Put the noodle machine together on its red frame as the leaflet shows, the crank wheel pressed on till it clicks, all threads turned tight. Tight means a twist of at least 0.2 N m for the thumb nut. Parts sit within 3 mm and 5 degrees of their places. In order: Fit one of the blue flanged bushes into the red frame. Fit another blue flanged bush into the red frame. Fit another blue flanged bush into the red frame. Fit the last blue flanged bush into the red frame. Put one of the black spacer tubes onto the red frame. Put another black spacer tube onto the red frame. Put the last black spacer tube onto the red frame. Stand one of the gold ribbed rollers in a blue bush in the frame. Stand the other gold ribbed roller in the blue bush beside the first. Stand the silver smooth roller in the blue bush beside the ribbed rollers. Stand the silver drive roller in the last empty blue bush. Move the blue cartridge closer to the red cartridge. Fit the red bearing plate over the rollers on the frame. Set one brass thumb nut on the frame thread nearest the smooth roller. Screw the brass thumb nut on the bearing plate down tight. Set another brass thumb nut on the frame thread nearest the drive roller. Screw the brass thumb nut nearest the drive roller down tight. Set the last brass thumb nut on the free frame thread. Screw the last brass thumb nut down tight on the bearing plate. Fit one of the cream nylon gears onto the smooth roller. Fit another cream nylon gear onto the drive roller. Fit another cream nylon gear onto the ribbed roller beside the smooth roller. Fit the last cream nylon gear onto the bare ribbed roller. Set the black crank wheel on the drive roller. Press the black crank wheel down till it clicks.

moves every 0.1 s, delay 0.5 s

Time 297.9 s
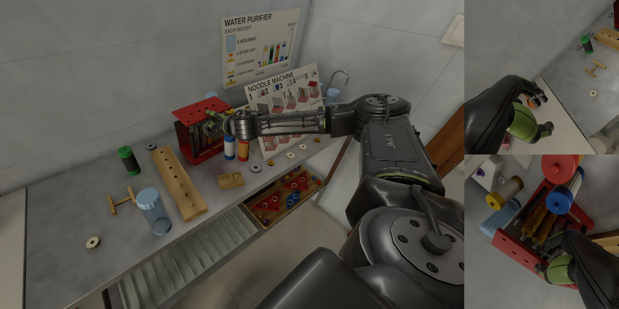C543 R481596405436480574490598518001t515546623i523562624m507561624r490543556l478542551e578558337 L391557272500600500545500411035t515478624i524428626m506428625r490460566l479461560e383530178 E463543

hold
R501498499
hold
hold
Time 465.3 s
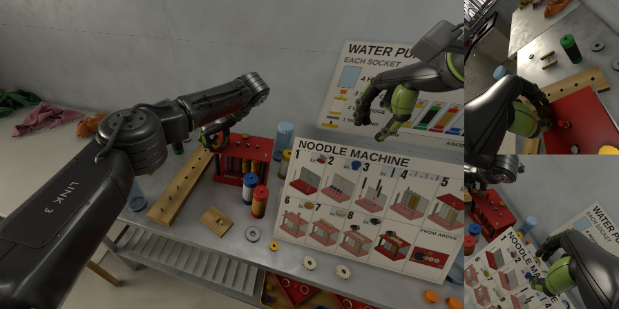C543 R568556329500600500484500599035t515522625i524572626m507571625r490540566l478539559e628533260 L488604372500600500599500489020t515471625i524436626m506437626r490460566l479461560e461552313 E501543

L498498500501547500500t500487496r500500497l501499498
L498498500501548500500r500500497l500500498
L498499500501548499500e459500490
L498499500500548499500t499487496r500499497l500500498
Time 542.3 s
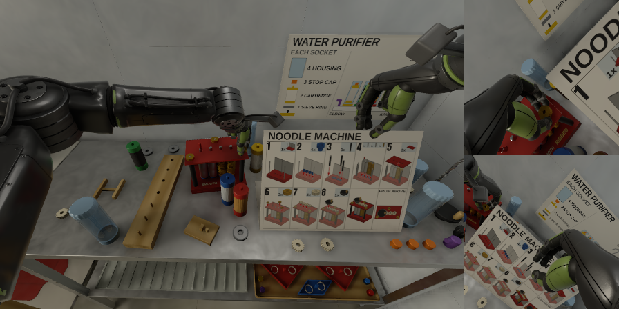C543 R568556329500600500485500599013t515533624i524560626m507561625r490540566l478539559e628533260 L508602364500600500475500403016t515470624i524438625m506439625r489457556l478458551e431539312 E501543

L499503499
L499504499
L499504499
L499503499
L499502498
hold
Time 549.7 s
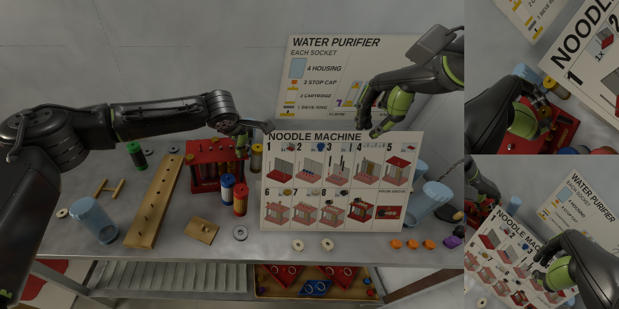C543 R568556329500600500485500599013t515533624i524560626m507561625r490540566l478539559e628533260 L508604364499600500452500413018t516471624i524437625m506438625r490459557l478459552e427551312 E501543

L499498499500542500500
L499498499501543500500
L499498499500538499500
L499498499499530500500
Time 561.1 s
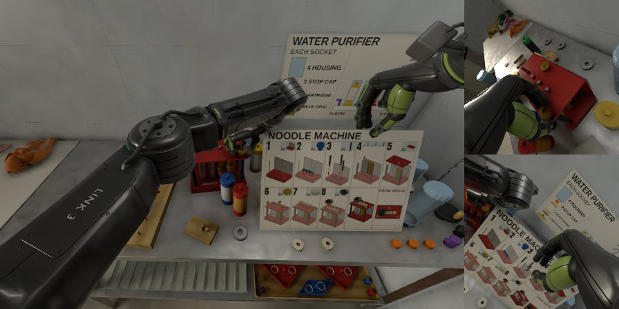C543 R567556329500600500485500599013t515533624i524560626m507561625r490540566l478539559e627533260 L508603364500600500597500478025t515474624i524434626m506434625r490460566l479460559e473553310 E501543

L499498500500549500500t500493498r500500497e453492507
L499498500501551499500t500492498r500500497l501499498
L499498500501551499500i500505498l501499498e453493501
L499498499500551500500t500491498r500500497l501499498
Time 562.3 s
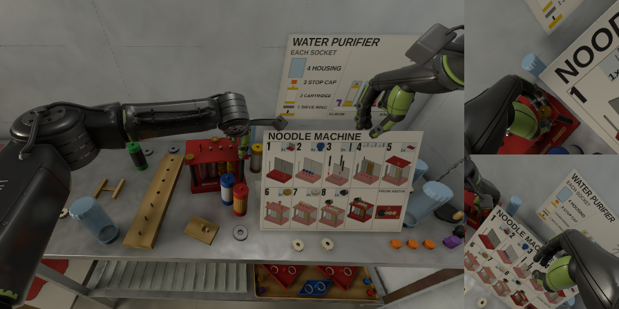C543 R568556329500600500485500599013t515533624i524560626m507561625r490540566l478539559e628533260 L508604364499600499474499403019t515471624i524437625m506437624r490459559l479459553e430551313 E501543

L499499499500541500500e522512505
L499499499500544500500
L499498499500544500500
L499499499500536500500
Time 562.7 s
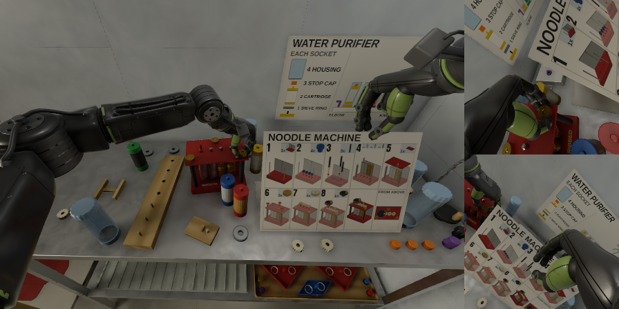C543 R568557329500600500485500599013t515533624i524560626m507561625r490540566l478539559e628533260 L508605364499600500420499440018t515471624i524438626m506437625r490458556l478458551e424554311 E501543

L499499498500529500500
L499499498500525500500
L499500498500523500500
L499500497500515501500
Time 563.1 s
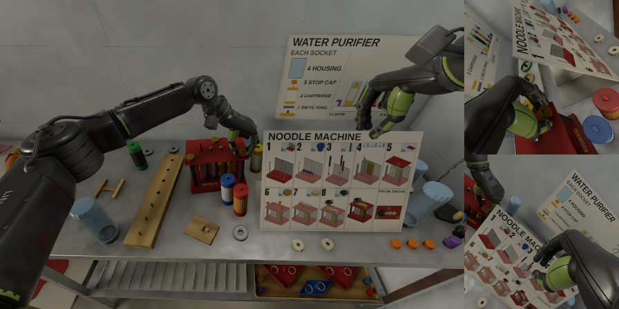C543 R568556329500600500485500599013t515533624i524560626m507561625r490540566l478539559e628533260 L508604364500600500400500497018t516471624i524437626m506438625r490457556l478458551e432559313 E501543

L499499497499506501500
hold
Lt499493498i498505498m500502499
Lt499494499i499504499m500501500
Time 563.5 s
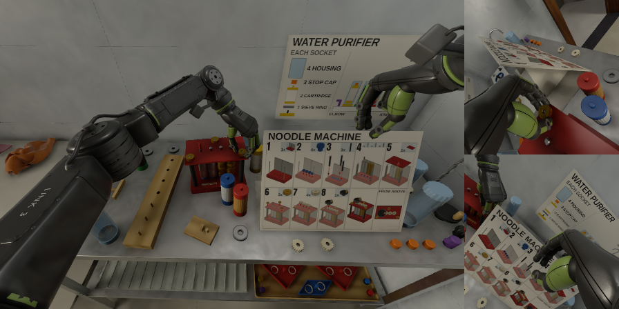C543 R568556329500600500485500599013t515533624i524560626m507561625r490540566l478539559e628533260 L508604364501600501409500542018t516470624i524437626m506438625r489457556l478458551e449559314 E501543

L499499498501497500500t500498500i500502500
L499500498501493500500t500501500i501499500m500499500
L498500499500485500500t500502500i500497500m500497500e470505503
L498499499499476500500t500503500i500496500m500496500
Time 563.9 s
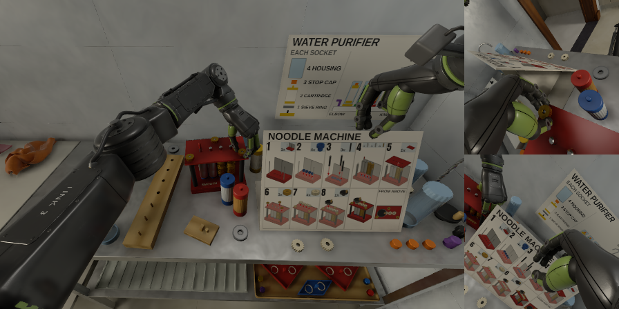C543 R568556329500600500485500599013t515533624i524560626m507561625r490540566l478539559e628533260 L508604364501600500416501554018t516470624i524437626m506438625r489457556l478458551e458557314 E501543

L499498498499471500500
L499498498500466500500t500501500i500497500m500498500r500501501l500501501e458501497
L499498498500460500500l500501504e457492494
L499497498500458499500m500499500r500502506l500501503
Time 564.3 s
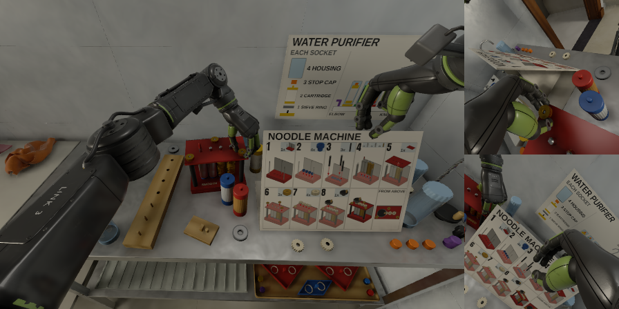C543 R568556329500600500485500599013t515533624i524560626m507561625r490540566l478539559e628533260 L508604364500600501413500549020t516472625i524437626m506437625r489457556l478458551e454558314 E501543

L500498498500459499500r500501504l501501505e475480494
L501498499500461499500i499500500m500499500r501503504l501501504
L500498499500462499500r500501505l500500503
L500499499499463499500l500500502e500486499
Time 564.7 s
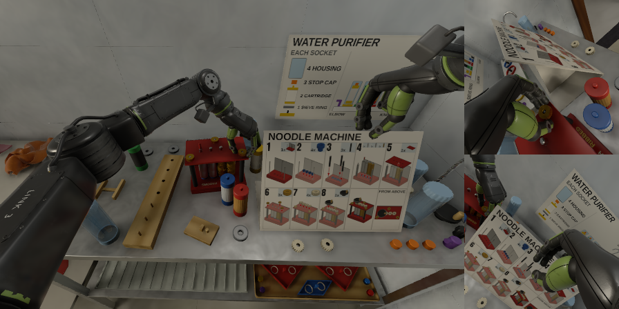C543 R568557329500600500485500599013t515533624i524560626m507561625r490540566l478539559e628533260 L508605364499600500401499510027t515475625i524432626m506433625r490457556l478459551e436559314 E501543

L500499499499463499500r500499503e506503502
L499499499500458500500e512512504
L499499499500452500500r500500501l501500501
L500498499500449500500
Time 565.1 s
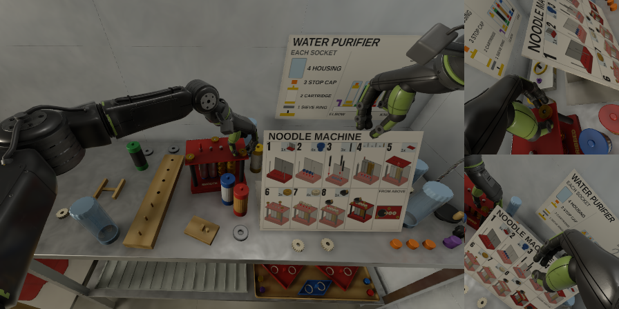C543 R568556329500600500485500599013t515533624i524560626m507561625r490540566l478539559e628533260 L508604364499600500412500452028t515475624i524431626m506432625r490460561l478460557e424551312 E501543

L500498499500448500500l501501501
L499498499500447500500e548497505
L499499498499448500500
L499499498499448500500
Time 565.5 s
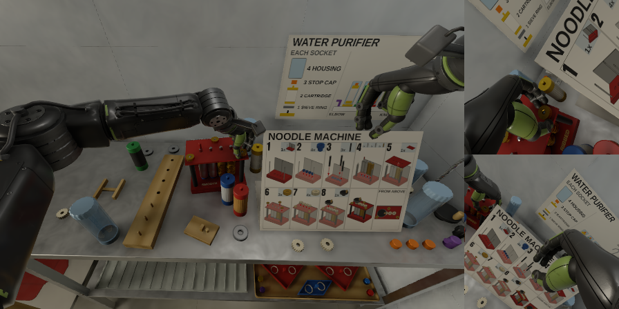C543 R568557329500600500485500599013t515533624i524560626m507561625r490540566l478539559e628533260 L508605364500600500452499412028t515475624i523431626m506432625r490460565l478460559e426550312 E501543

L499500497499448500500e556506496
L499500497499451501500e554501491
L499499497499455501500
L499498498500463500500
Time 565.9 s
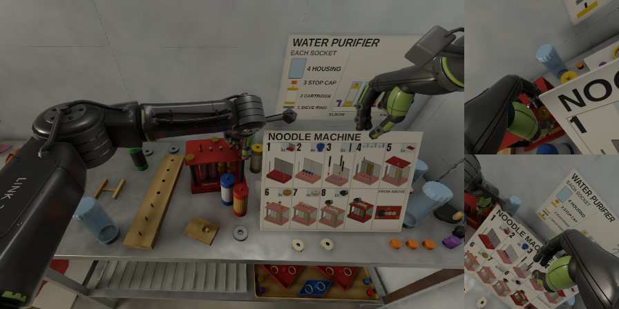C543 R568557329500600500485500599013t515533624i524560626m507561625r490540566l478539559e628533260 L508604364501600500526500403028t515475624i523431626m506432625r490460566l479461560e442550314 E501543

L498500498500480500500
L498500498500494500500
hold
hold
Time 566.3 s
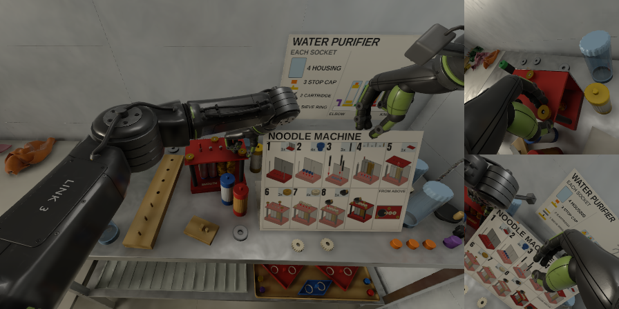C543 R568556329500600500485500599013t515533624i524560626m507561625r490540566l478539559e628533260 L508604364500600500585500447028t515475624i523431626m506432625r490460566l479461560e463550313 E501543

L499499499500501500500t500495500i500507500m500505500
L499499499500502500500
L499498499500504500500t499495500i500507499m500505500
L499498499500507500500t500499500i500503499m501500500
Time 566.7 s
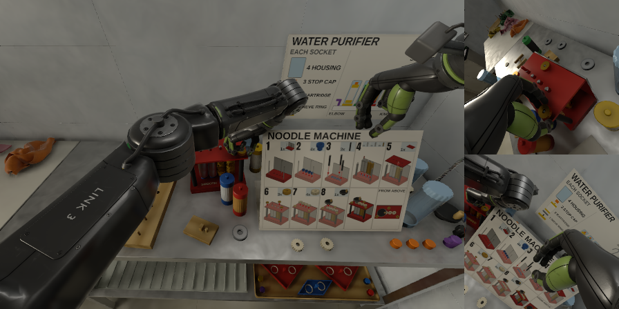C543 R567556329500600500485500599013t515533624i524560626m507561625r490540566l478539559e627533260 L508604364500600500598500479028t515475624i523431626m506432625r490460566l479461560e474552310 E501543

L499499499500520500500t500495498i499505498m500502499r500500499l500500499
L499498499501535499500t501490497i499507498m500504498r500500497l500500497
L498498500501544499500t500491497i499506498l501500497e453489510
L498498500501548500500r500500497
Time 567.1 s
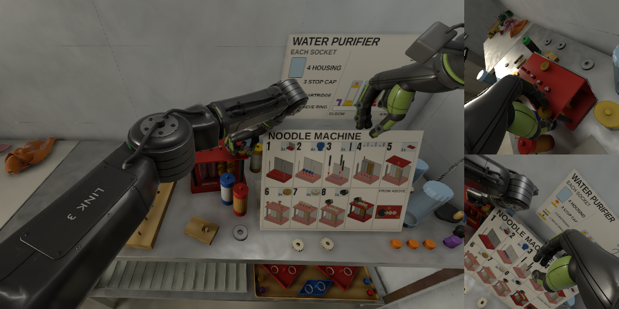C543 R567556329500600500485500599013t515533624i524560626m507561625r490540566l478539559e627533260 L508604364500600500597500478021t516471625i524435626m506435625r490460566l479461560e474552310 E501543

L499498500500551500500t500491498r500500497l501499497
L499498500500551500500t500489497m500504499e451495500
L499497500501551500500t500488497i499505499r500500497l500500498
L499497500501551499500t500487497i499506499r500500497l500500498
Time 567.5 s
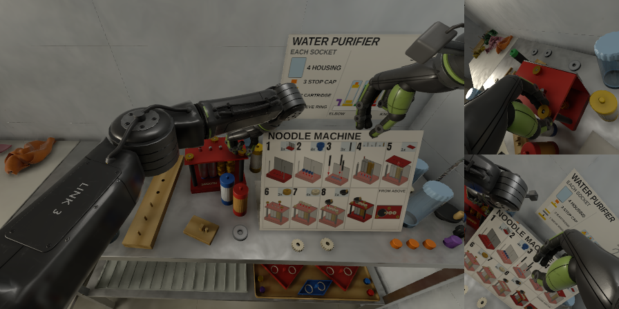C543 R567556329500600500485500599013t515533624i524560626m507561625r490540566l478539559e627533260 L508604364500600500587500450019t516470624i524437626m506436625r490460565l479461559e464551312 E501543

L499498500500551499500m500505498l500500498e460505494
L499498500500550499500t500487496r500499498l500499498
L499498500501547499500r500499498e478503495
L499498501501542499500
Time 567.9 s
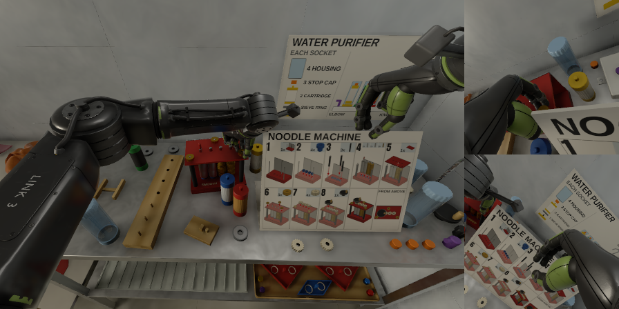C543 R568556329500600500485500599013t515533624i524560626m507561625r490540566l478539559e628533260 L508604364500600500530500405018t516471624i524438625m506437625r490460561l479460555e443548314 E501543

L499497501501539499500
L499498501500538499500m499505498r499499499l500499499
L499498500500539500500e511517503
L499498500500541500500e519512504
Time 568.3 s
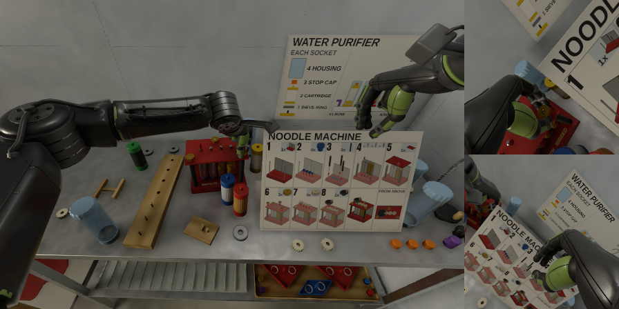C543 R568556329500600500485500599013t515533624i524560626m507561625r490540566l478539559e628533260 L509604364499600499457499410018t516470624i523438626m507437625r490460558l479460553e427549312 E501543

L499498500500543499500r500498499
L499498500500544499500
L499498500500538500500
L499499499500530500500
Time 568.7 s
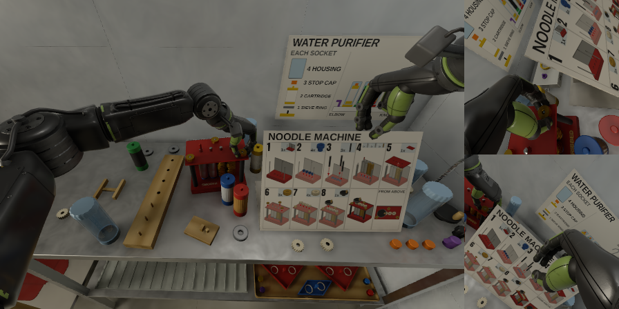C543 R568557329500600500485500599013t515533624i524560626m507561625r490540566l478539559e628533260 L509605364500600500414500450018t516470624i523438626m506437625r490459557l479459552e424554312 E501543

L499499499500525500500
L499499499499524500500t498488497
L499499498499517500500
hold
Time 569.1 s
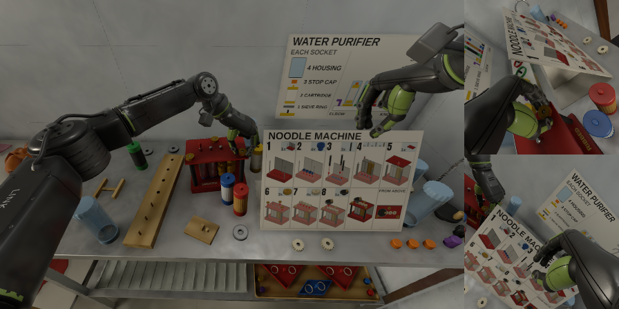C543 R568556329500600500485500599013t515533624i524560626m507561625r490540566l478539559e628533260 L508604364500600501400500509018t517470624i524437626m506437625r490458556l478459551e435558314 E501543

hold
hold
L499499498500497501500t498493498i500505499m500503499
L500499498500493501500t500498500i500501500m500501500
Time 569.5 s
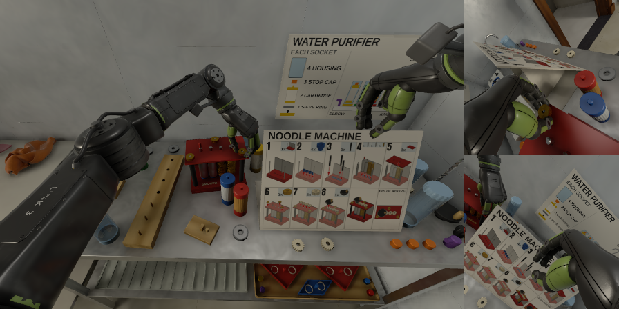C543 R568556329500600500485500599013t515533624i524560626m507561625r490540566l478539559e628533260 L508604365501600501412500548018t517469624i524437626m506437625r490457556l478459551e453557314 E501543

L499499499499483500500t500502500i500498500m500499500e468504502
L499499499499474500500t500503500i499496500m500497500
L499499498499470500500t500504500i499496500m500496500
L499499498500465500500t500502500e458500497
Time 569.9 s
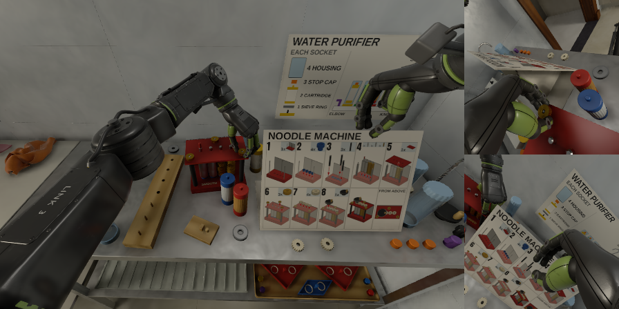C543 R568556329500600500485500599013t515533624i524560626m507561625r490540566l478539559e628533260 L508604364501600500416500554018t517469624i524437626m506437625r490457556l478459551e458557314 E501543

L499498498500460499500t500501500i500497500r500500501l500500501e458489495
L500497498500458499500t499500500r500501504l500500502
L500499498499460499500t499501500i500500499l500501503
L501497498500462499500t499501500r500502506l501502506
